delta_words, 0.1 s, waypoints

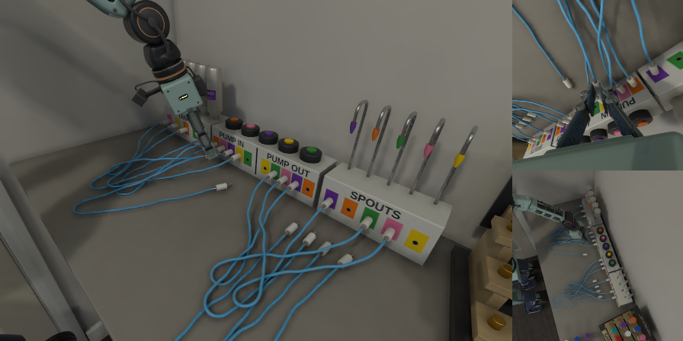R -98 288 564, 34 93 13, -37 0 93, 12. Base. Camera 1227, 3 52 85, 100 -6 0

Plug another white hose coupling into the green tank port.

R left 12 up 14 away 16 tipaway 1 cw 1 close 12 B500500500
